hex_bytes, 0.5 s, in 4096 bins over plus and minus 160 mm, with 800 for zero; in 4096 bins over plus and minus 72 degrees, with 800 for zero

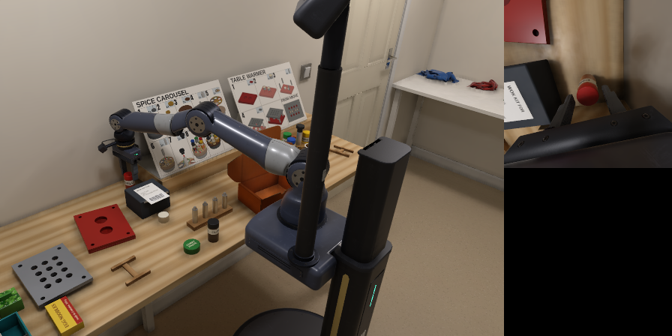R -429 828 1332, 1 100 1, -80 1 60, 54. Base. Camera 902, 2 50 86, 100 -5 0

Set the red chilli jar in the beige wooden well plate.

800800800800800800C6A800800800
